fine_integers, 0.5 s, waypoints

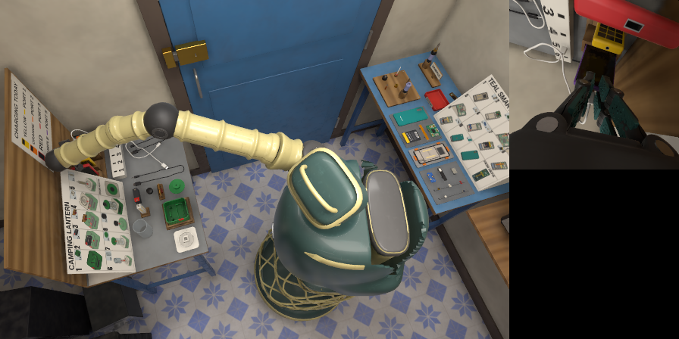R 1026 -395 1001, 19 -64 -74, 96 28 0, 11. Base. Camera 252 319 2322, 1 -41 -91, -100 1 -1
102621,-39454,100091,14944,19934,-5692,1097,0,0,0

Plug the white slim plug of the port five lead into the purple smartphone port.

102654,-39486,99184,14963,19952,-5682,0,-3,0,-3
